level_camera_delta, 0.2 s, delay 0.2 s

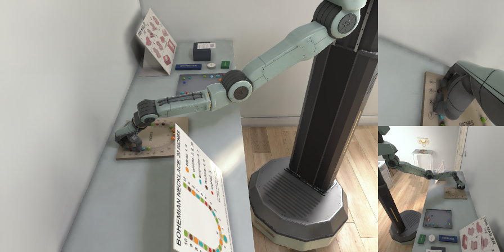R -318 845 848, 0 100 0, -89 0 45, 11, tips 22 35 129, 24 76 130, 8 53 88, -13 48 79. Base. Camera 859, -5 65 76, 100 8 0

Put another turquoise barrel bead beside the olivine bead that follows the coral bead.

R511469516500500500499t500501499i500499499m500500500r500500501 B500500500
